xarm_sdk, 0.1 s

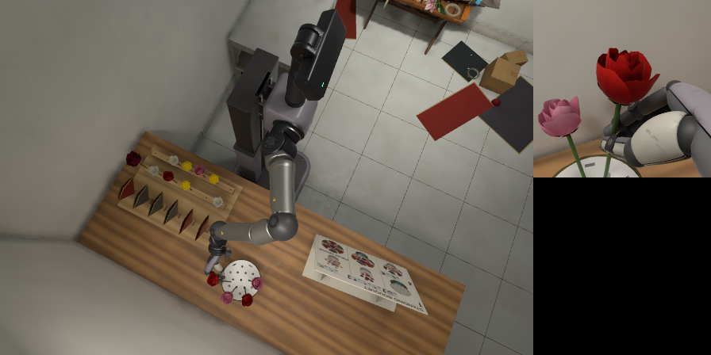R 81 -654 212, 73 -43 -53, -56 -82 -11, 0, tips 13 33 105, 17 44 105, 4 44 106, -11 39 102. Base. Camera 176 -488 1427, -10 21 -97, 90 44 1
arm.set_servo_cartesian([80.5, -654.5, 212.1, -167.9, -57.3, -44.7])
arm.set_gripper_position(0)
arm.move_thumb(12.9, 33.3, 104.6)
arm.move_index(17.3, 44.3, 105.2)
arm.move_middle(3.7, 43.9, 105.5)
arm.move_ring(-11.0, 38.9, 102.3)
base.move(0.0, 0.0, 0.0)

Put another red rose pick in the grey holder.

arm.set_servo_cartesian([87.1, -654.9, 201.3, -168.0, -57.2, -44.4])
arm.move_thumb(12.8, 39.1, 102.3)
arm.move_index(17.3, 42.3, 104.2)
arm.move_middle(3.2, 41.7, 104.1)
arm.move_ring(-11.0, 38.8, 102.3)
